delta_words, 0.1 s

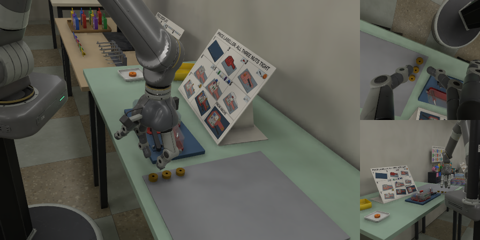R -22 504 661, 0 100 0, -67 0 74, 33, tips 0 -29 176, 30 120 161, 0 28 178, -30 124 157. Base. Camera 1450, 5 51 86, 100 -9 0

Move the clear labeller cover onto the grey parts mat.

R right 0 open 2t500499500i500505496m500501500r500500500
